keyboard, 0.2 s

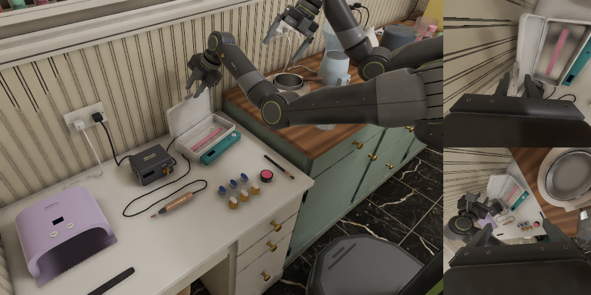R 190 415 928, -52 83 -21, 84 54 6, 110. L -104 550 901, -48 86 14, 67 47 -57, 32. Camera 758, 0 67 74, 100 1 0

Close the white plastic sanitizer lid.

L> a1 f1 w1
